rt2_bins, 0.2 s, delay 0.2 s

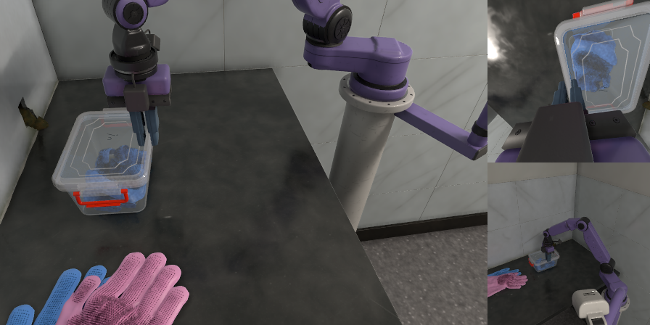R 519 -69 106, 0 0 -100, 88 -47 0, 11. Camera 680 451 495, -44 -62 -65, -83 56 2

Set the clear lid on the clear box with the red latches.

0 128 128 132 128 128 128 184
